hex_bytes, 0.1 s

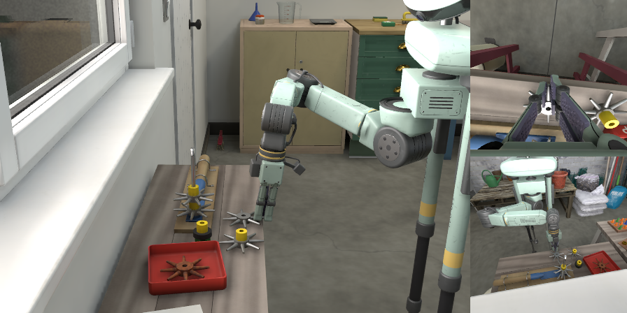R 69 623 1282, -12 99 -1, 10 0 -100, 6. Base. Camera 644, 0 35 94, 100 0 0

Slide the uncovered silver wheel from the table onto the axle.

7F88007BB800800800FF5800800800
